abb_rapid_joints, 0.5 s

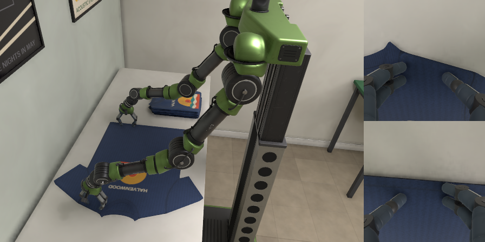R joints 16 27 46 26 -39 139, 654 -351 21, 0 0 -100, -99 -17 0, 55, tips 0 -37 145, 12 35 147, -12 35 147. L joints 7 24 52 17 -38 153, 655 275 22, 0 0 -100, 99 -16 0, 55, tips 0 36 145, 12 -36 146, -12 -36 146. Torso joints 755. Base. Camera 221 1119 1175, 5 -80 -59, -99 -10 5
T_ROB_R: MoveAbsJ [15.9,27.0,46.3,26.3,-39.1,138.8], vmax, fine, tool0;
T_ROB_R: g_MoveTo 54.9;
T_ROB_R: Set_thumb [0.0,-36.8,145.4];
T_ROB_R: Set_index [11.5,35.2,146.7];
T_ROB_R: Set_middle [-11.5,35.2,146.7];
T_ROB_L: MoveAbsJ [7.3,23.7,51.9,17.2,-38.2,153.2], vmax, fine, tool0;
T_ROB_L: g_MoveTo 54.9;
T_ROB_L: Set_thumb [0.0,36.4,145.5];
T_ROB_L: Set_index [11.5,-35.7,146.3];
T_ROB_L: Set_middle [-11.5,-35.7,146.3];
Set_torso [755.4];
Set_base [0.0,0.0,0.0];

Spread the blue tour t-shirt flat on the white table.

T_ROB_R: MoveAbsJ [15.6,27.5,44.9,26.7,-38.3,138.4], vmax, fine, tool0;
T_ROB_R: g_MoveTo 55.1;
T_ROB_R: Set_thumb [0.0,-37.1,145.4];
T_ROB_R: Set_index [11.5,36.0,146.2];
T_ROB_R: Set_middle [-11.5,36.0,146.2];
T_ROB_L: MoveAbsJ [7.2,24.4,50.2,17.4,-37.1,152.9], vmax, fine, tool0;
T_ROB_L: g_MoveTo 55.4;
T_ROB_L: Set_thumb [0.0,36.6,145.5];
T_ROB_L: Set_index [11.5,-36.0,146.3];
T_ROB_L: Set_middle [-11.5,-36.0,146.3];
Set_base [0.0,0.1,0.0];
